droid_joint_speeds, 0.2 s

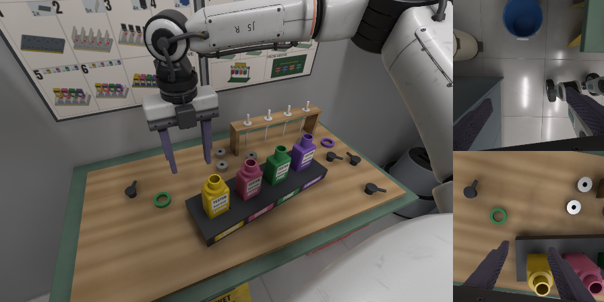R joints 115 33 -111 95 -69 82 67, 473 -156 169, -1 0 -100, -18 -98 0, 68. L joints 126 102 -122 143 -92 97 -137, 250 360 98, 0 0 -100, 0 -100 0, 128. Torso joints 390. Base. Head -32 42. Camera 141 -44 506, 63 -40 -67, -53 -85 0

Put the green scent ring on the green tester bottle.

[-0.36, -0.61, -0.04, -0.58, -0.08, -0.23, 0.03, 0.47, -0.01, 0.00, -0.01, 0.00, -0.01, -0.01, 0.00, 0.00, 0.003, 0.000, 0.000, 0.00, 0.00, 0.00]
